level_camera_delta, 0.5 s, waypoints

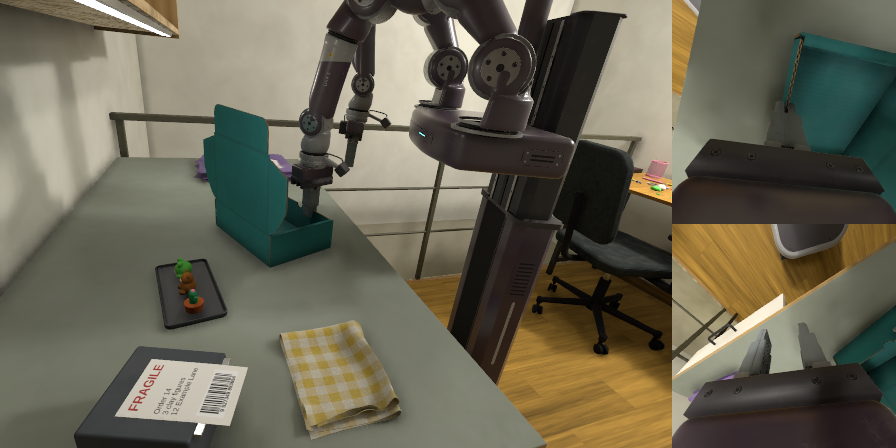R 66 264 1092, -6 100 0, -7 0 -100, 40. L -35 345 852, -1 100 1, -74 0 -67, 2. Base. Camera 413, 4 40 91, 100 -9 0

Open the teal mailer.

R500500500 L490503427498592500498 B500500500
